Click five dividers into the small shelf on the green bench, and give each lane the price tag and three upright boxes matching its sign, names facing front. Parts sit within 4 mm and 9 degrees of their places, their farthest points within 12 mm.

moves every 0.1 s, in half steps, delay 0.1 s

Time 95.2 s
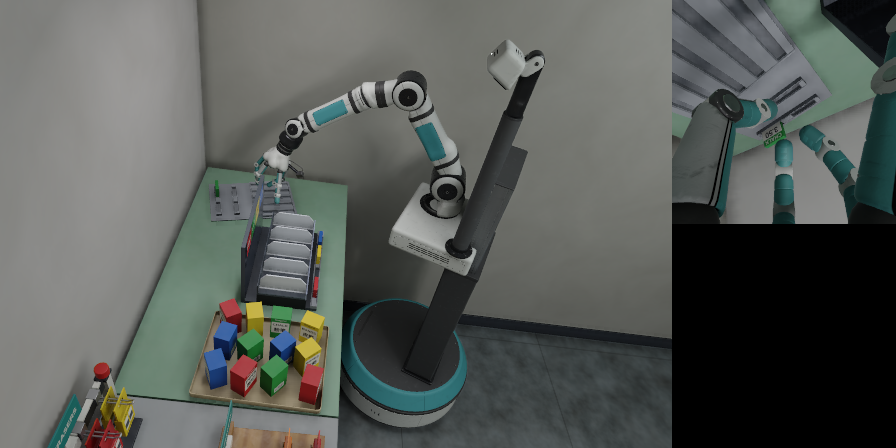C540 R466765615458590491411457483030t500477646i611464631m514519647r486519646l389464631e577655600

R406516551i501500499
R407524545501500502500
R407532538
R409540530
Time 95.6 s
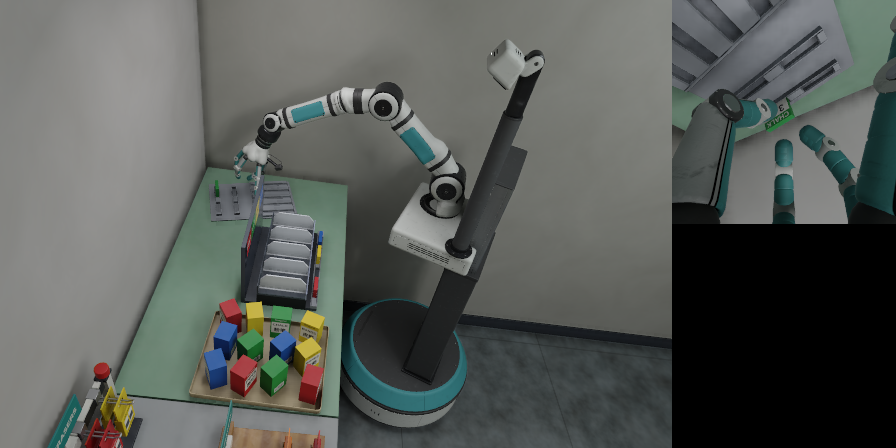C540 R446769626458590491412457481030t500477646i612464630m514519647r486519646l389464631e562670607

R417544523
R438540515
R461532509
R482516503
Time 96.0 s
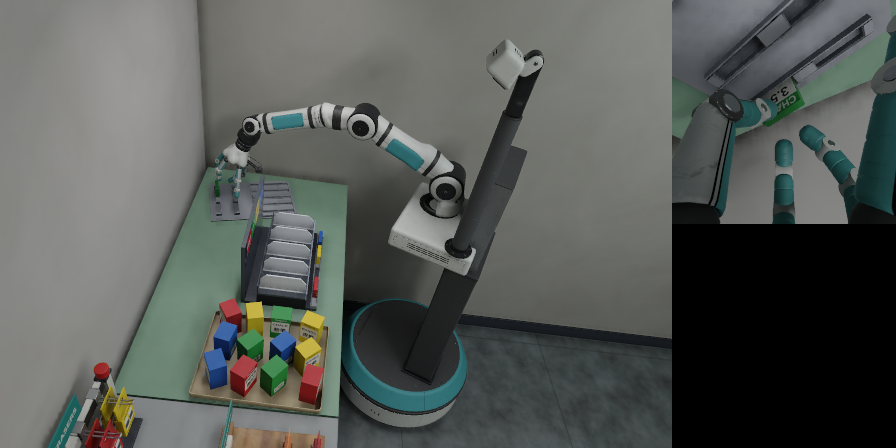C540 R429779631458590491412457481030t500477646i611464631m514519647r486519646l389464631e550692611

hold
hold
hold
R502498501
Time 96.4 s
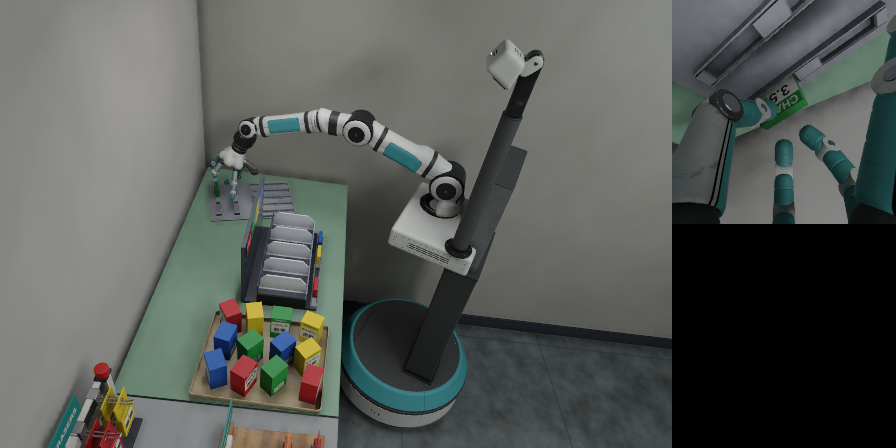C540 R426781632457590491412456481030t500477646i611464631m514519647r486519646l389464631e548697611

hold
R496504501
R485516500500498500500
R484528500
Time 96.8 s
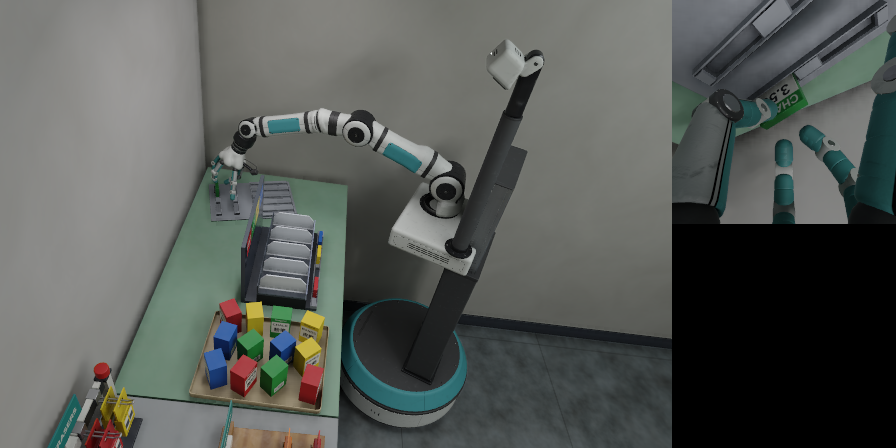C540 R426782632457590491412456481030t500477646i611464631m514519647r486519646l389464631e548698611

R490532501
R496524501t500503500m498497500r502497500l498500498
R502512499t500504500m497496500r503496500
R504502501t500504500m497496500
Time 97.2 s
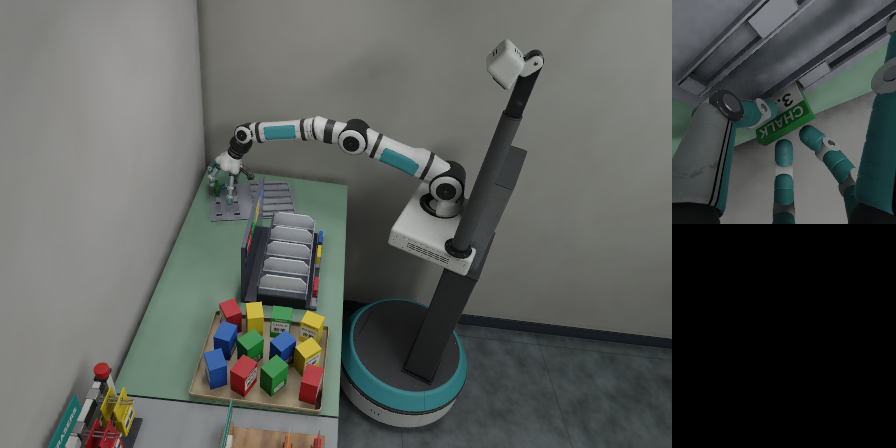C540 R423788632458590490412456480030t500477646i611464631m513518647r486518647l389464631e545707611

R504500501t500504500m497496500r503496500
Rt500504500m497496500r503496500
Rt500504500m497496500r503496500
Rt500504500m497495500r503496500
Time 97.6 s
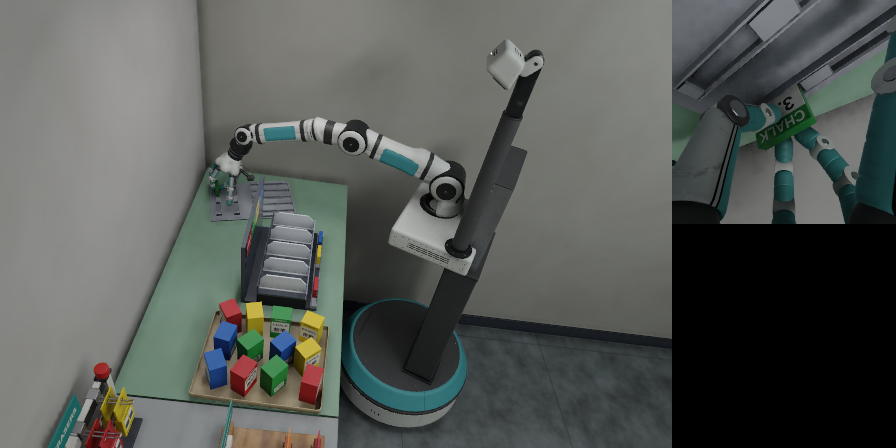C540 R423789632457590491412456480018t500483646i611464631m510514647r490514647l390465632e545707611

Rt500499500m496495500r503495500
Rt500503498i501500499m498497498r502497498l498499498
Rt500507496i498500501m497496496r503496496l501500500
Rt500508496i495502505l504501504
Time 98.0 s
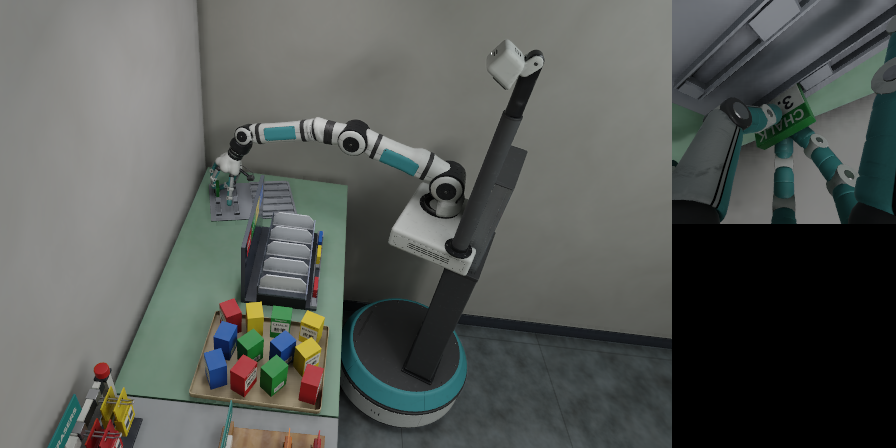C540 R423789632457590491412456480013t500483647i611464631m507511648r492511648l390464632e545707611

Rt500508496i493502506m498496497r502496497l506502505
Rt500507497i494502504r502496498l506502504
R504494499i495502504l505501504
Ri496501503l506502504
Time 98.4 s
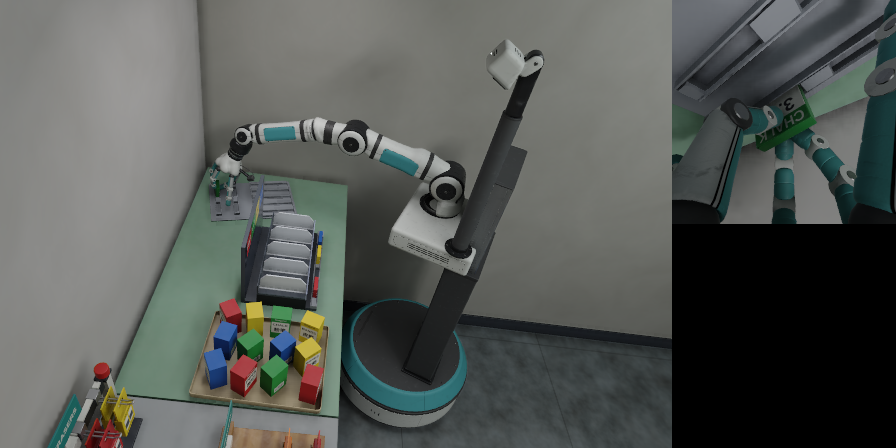C540 R423789632457590491412456480011t500485646i604466637m507511646r492511646l396466637e545707611

Ri495502503m498495498r502495498l506502504
R504496501i498501501l504501502
Ri499500501l504501502
R504494501i497501502r501496498l504501502
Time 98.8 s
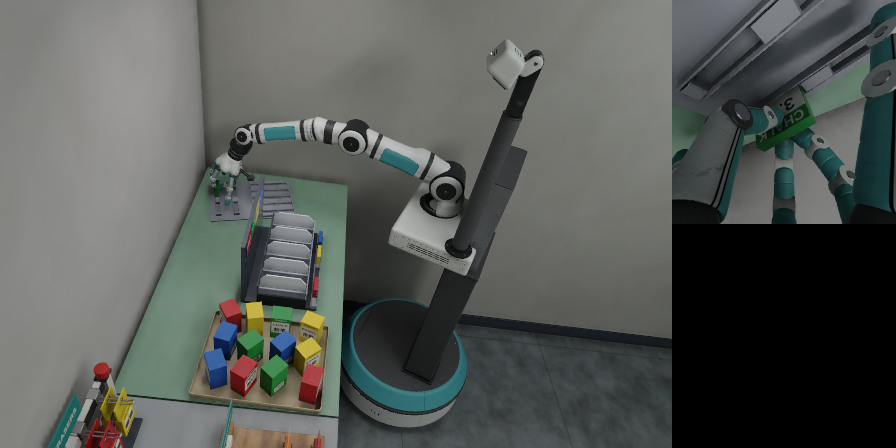C540 R423789632457590491412456480011t500485646i598468641m507510646r492511646l403468641e545706611

R504478501l505502502
R508460500t500507496i498500501m499496498l504502502
R526452497i499500500l504501502
R550454492
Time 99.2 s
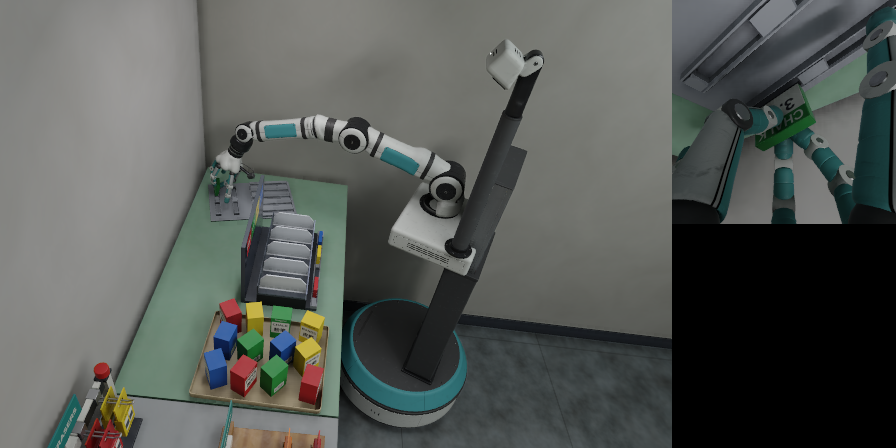C540 R423785632457590491412456480011t500485647i596469642m507510646r492510646l408470644e546703611

R571454486500502500500i498501501l502501501
R584456481499504498500i497501502
R594456472
R600458464499504496500
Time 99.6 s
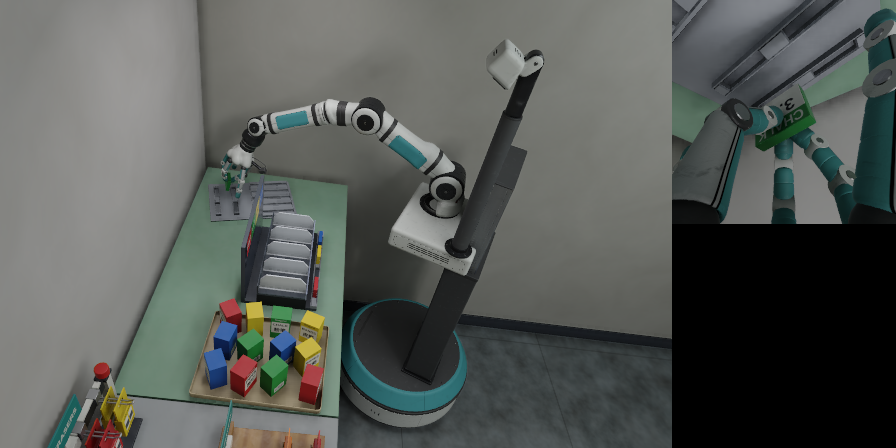C540 R436776629457590491412456482011t500485646i594469643m507510646r492510646l410471645e555681609

R602460457499504496500
R603464453499504496500
R600466449501506496500i501500499
R599468445501506496500
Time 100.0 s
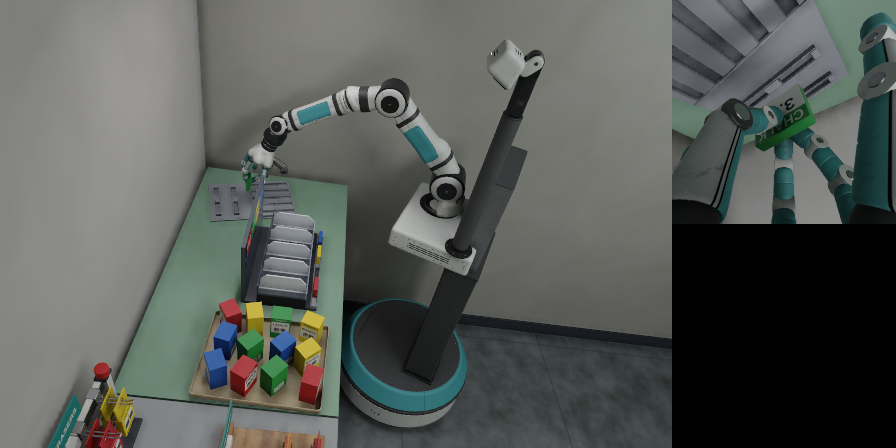C540 R457767620458590492411457485011t500485646i593470644m507510646r492510646l411471645e570661603

R597470440499504496500
R594472436499506496500t500508496i498500501m500496498r500496499
R591476431499506496500
R588478428499506496500
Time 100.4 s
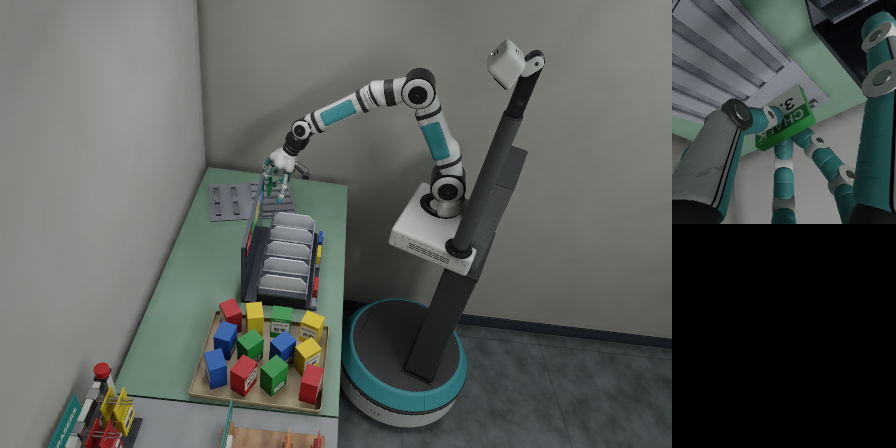C540 R477761607459591494410459488011t500485646i593470644m507510646r492510646l411471645e587648596

R587480424501506496500
R584482421501506496500
R581486417499506496500
R576488415499506496500
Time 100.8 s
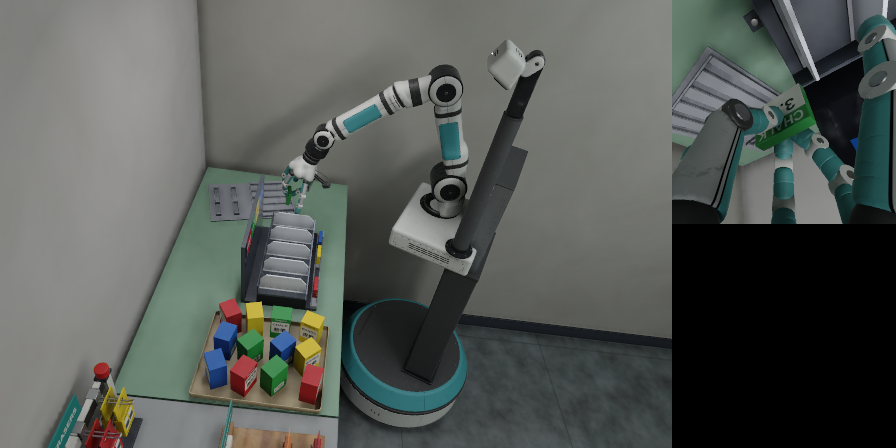C540 R495757591461592497408461492011t500485646i591470645m507510646r492510646l411471645e604641589

R573492411499504496500
R570494408499504496500
R565500405499506498500
R560504402499506498500
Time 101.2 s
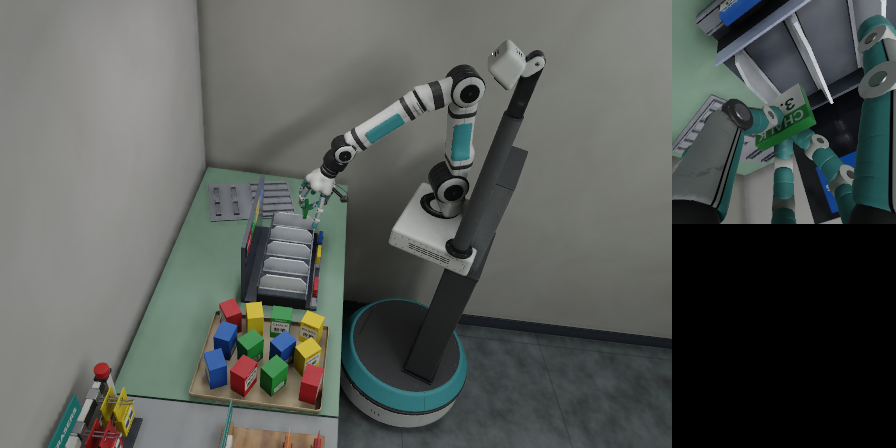C540 R511756572463593498407463496011t500485646i591470645m508510646r492510646l411471645e616638586

R555512400499506496500
R548518397499506496500
R539534400
R529548405498504499500
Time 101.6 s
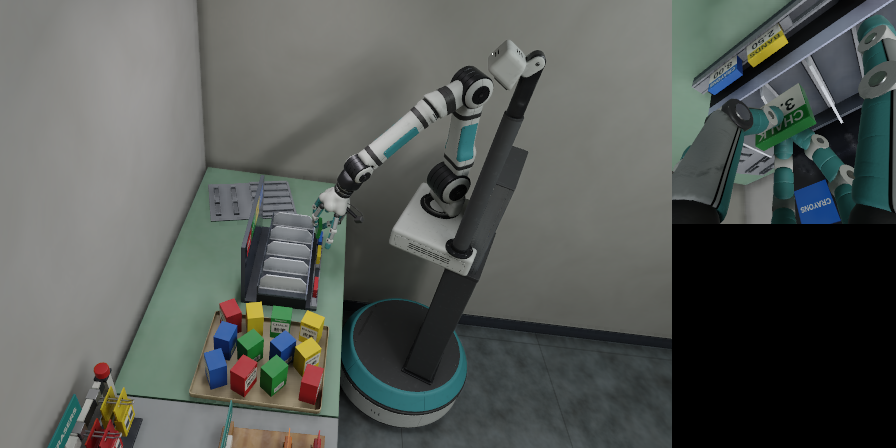C540 R522758551464593501407464500011t500485646i591470645m508510646r492510646l411471645e619638584

R518570422498506499500
R509586443
R503582466499502498500
R502564485
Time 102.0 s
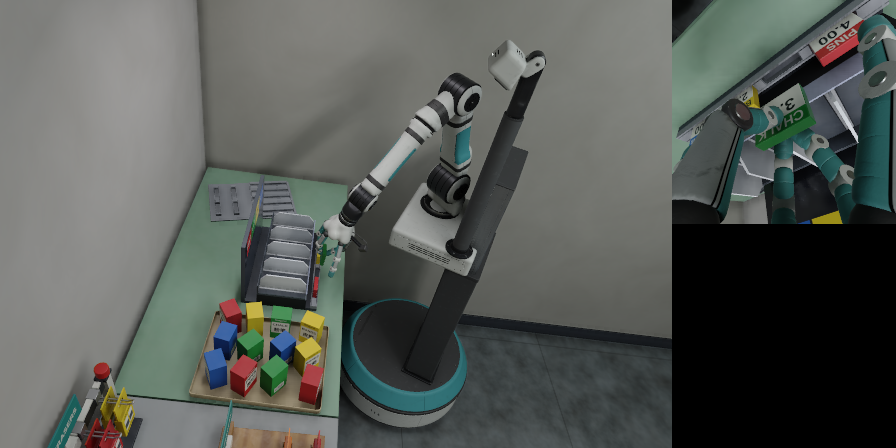C540 R527772534465594502406465503011t500485646i591470645m508510646r492510646l411471645e608641574

R501538498
hold
Rm501496499r500495498
hold
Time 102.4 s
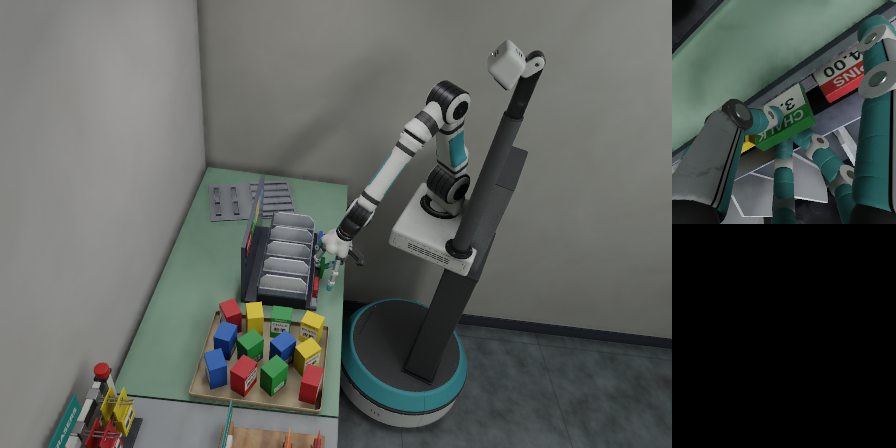C540 R527782532465594502406465504011t500485646i591470645m508510646r492510646l411471645e601644568

hold
hold
R501500502
R499500502
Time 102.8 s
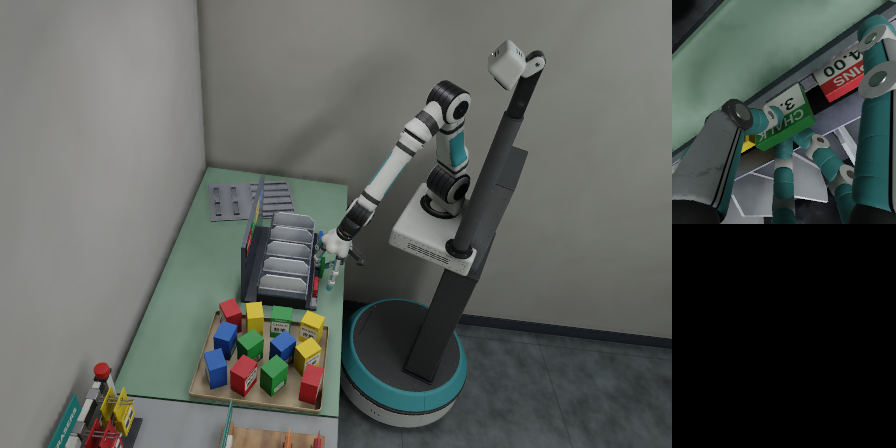C540 R527782532465594502406465504011t500485646i591470645m508510646r492510646l411471645e601644569

hold
hold
hold
R501500504499502504500
R499502504500502506500
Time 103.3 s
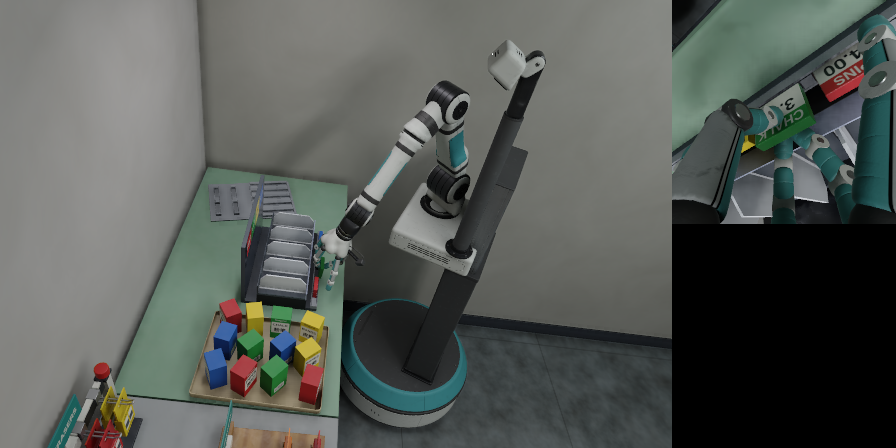C540 R526782532465594502406465504011t500485646i591470645m508510646r492510646l411471645e601644568

R499504504500502508500
R499504502500502508500
R498506501
R498506501
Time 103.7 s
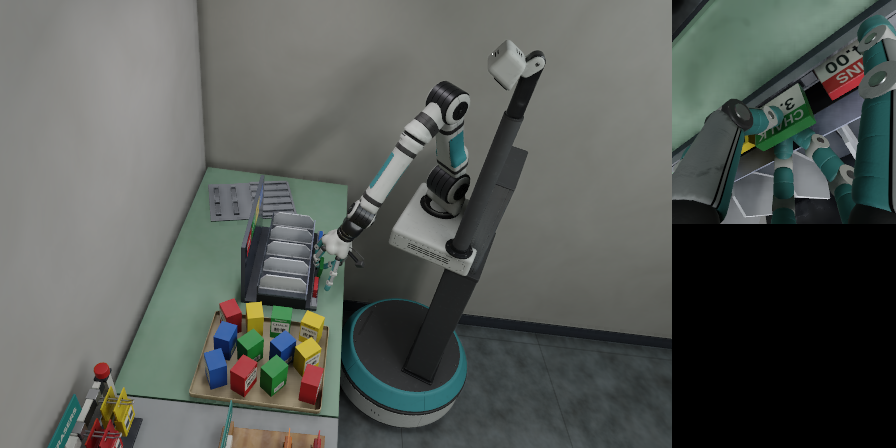C540 R526783532461592502408461505011t500485646i591470645m508510646r492510646l411471645e601644568

R499506502
R497506503
R498506501
R498506501
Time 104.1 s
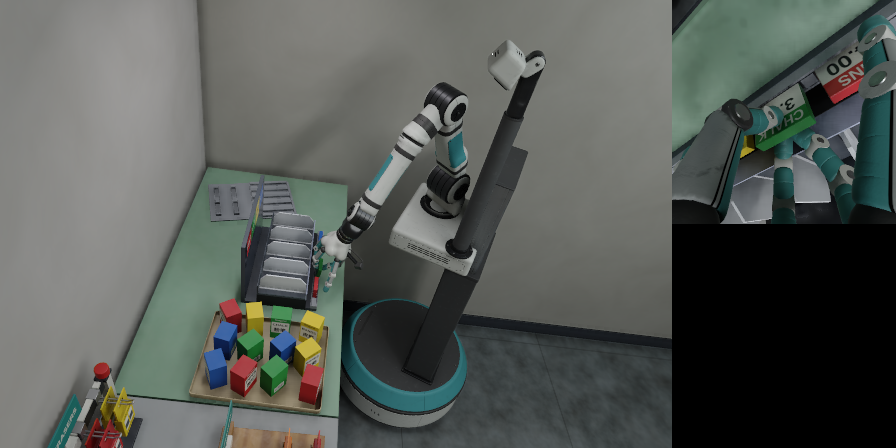C540 R525785532460592502408460505011t500485646i591470645m508510646r492510646l411471645e599645567

hold
R501500502
hold
hold
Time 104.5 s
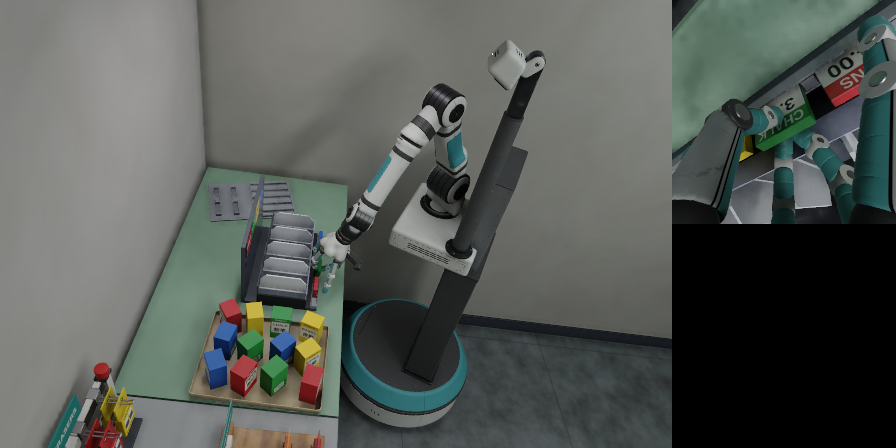C540 R524786532460592502408460505011t500485646i591470645m508510646r492510646l411471645e598646566

R502504501
R502510501t500507496m500497499r500497498
R501508502t500502499m500499500r500499500
Rt500499500m500501500r499500500
Rm501501500r499500500
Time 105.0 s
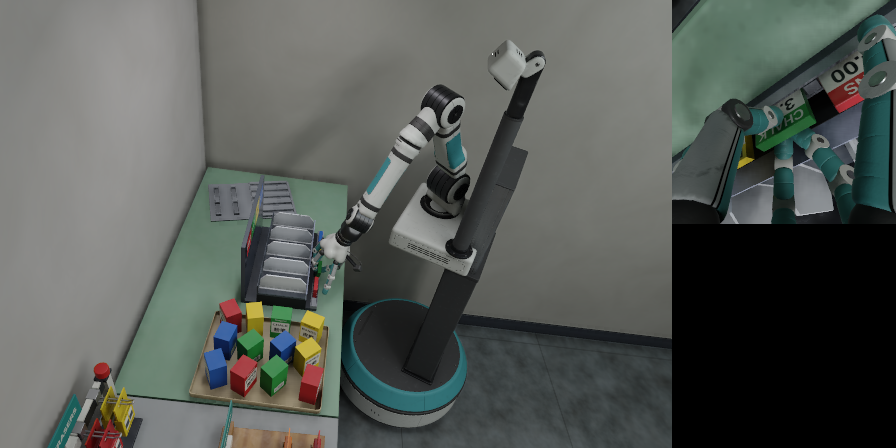C540 R524787532460592502408460505012t500485646i591470645m508510647r492511646l411471645e597646565

R501498502t500499500r499501500
Rm501501500
R500496500t500497500m502502500r497503500
R502486501t500496499m503503500r497503500
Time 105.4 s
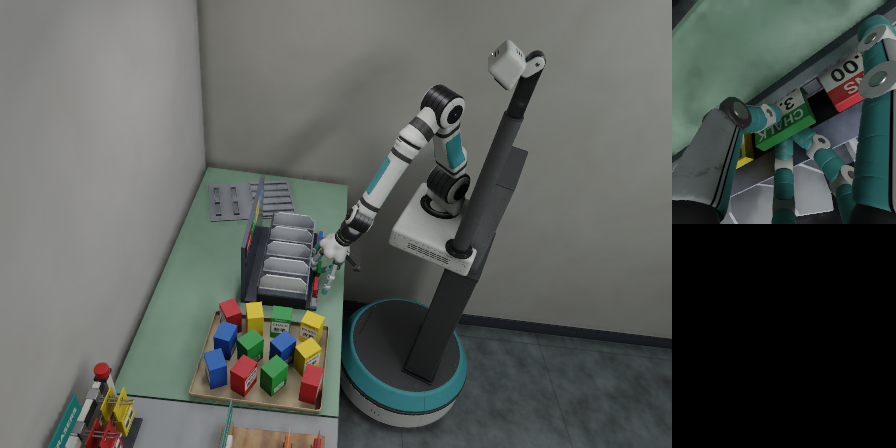C540 R524787532460592502408460505015t500483647i591470645m508512647r491512647l411471645e597646566

R504474501i503499499m503503500r497503500l497499499
R507454502t500499500i505498497m502503500l494498497
R509434502i511497493m502503500r499503500l487496492
R509412504t500496500i510497493m503505500r497505500l485495490
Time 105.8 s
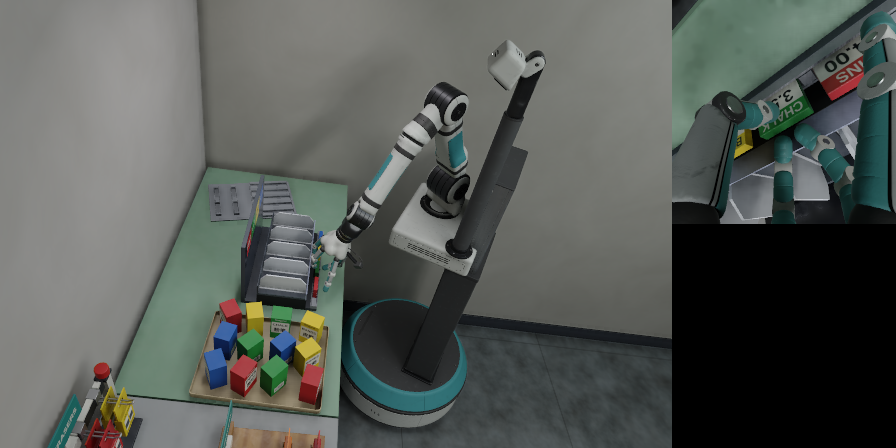C540 R525782532460592502409460505022t500479646i594469644m511514646r488515646l408471644e601644568

R510398507t500493500i512497492m505507500r496507500l486495490
R514394513500500494500t500490500i511497491m506509500r494509500l489496491
R517400518501500487500t500489500i509497492m507510500r493510500l493497494
R524418527500500479500t500490500i504498496m506509500r493509500l495498496
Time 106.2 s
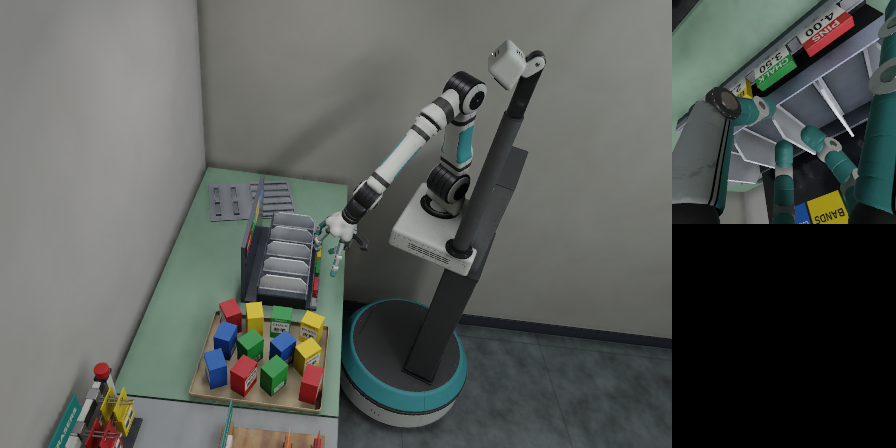C540 R527762534461592502408461505037t500473646i608465634m516521646r485521646l392465633e615639578

R532444535498500471500t500493500
R535482538497500468500
R532522539499500465500i504499496
R519558524499500465500
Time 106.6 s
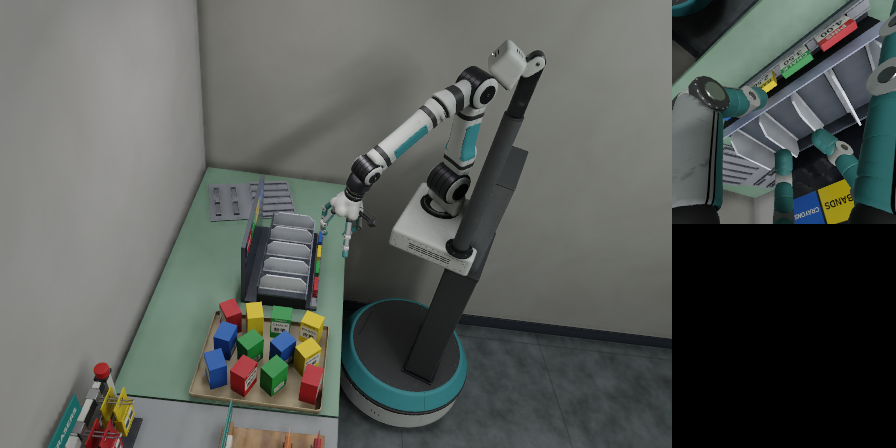C540 R534750540479598501402479505057t500463646i609464633m521529646r478529646l387463629e623638585

R505578505500500469500
R500572492501500481500
R503552489
R505526495
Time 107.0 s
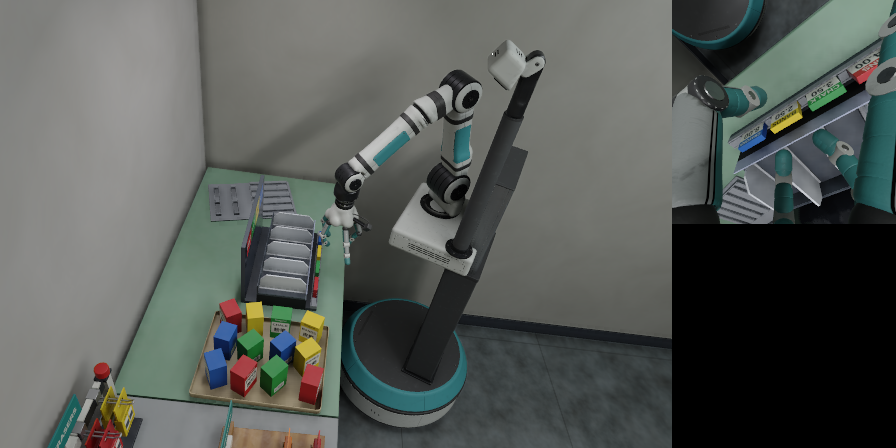C540 R536764542500600501400500505058t500463646i609465633m522530646r478530646l387463629e609640578

hold
hold
hold
hold
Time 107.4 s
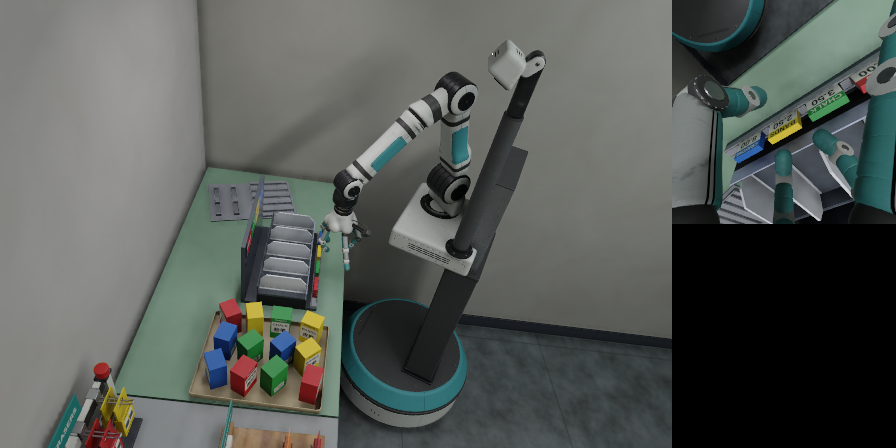C540 R537768541500600501400500505058t500463646i609465633m522530646r478530646l387463629e607641577

B500504502
B500510507
B499517513
R501500498 B498523518
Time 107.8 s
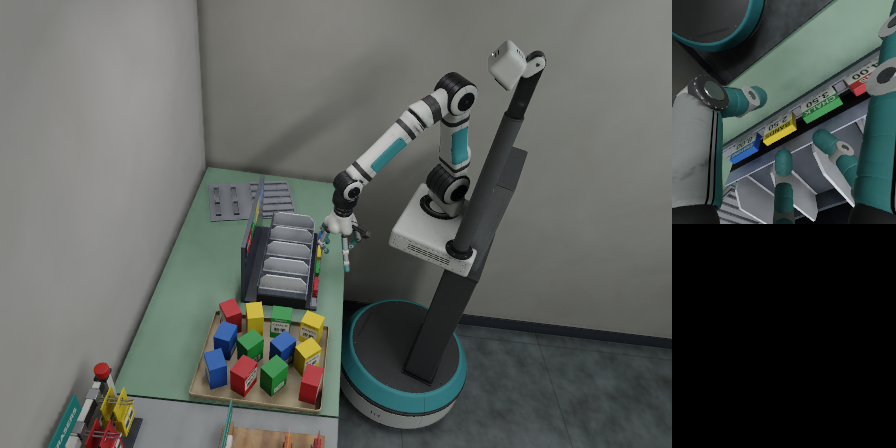C540 R536768537500600500400500504058t500463646i609465633m522530646r478530646l387463629e606641575

B498529522
B498535527
B497541531
B496546535
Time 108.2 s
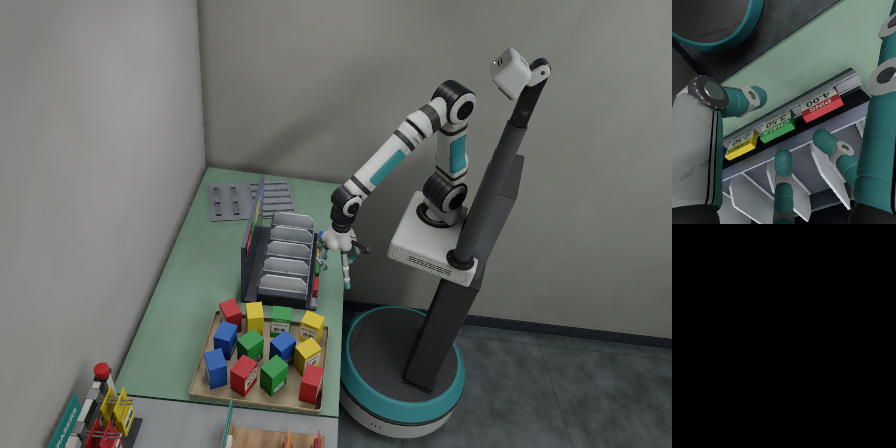C540 R535768518500600500400500497058t500463646i609465633m522530646r478530646l387463629e602641562

B496550538
B495554541
B495557543
B495559545
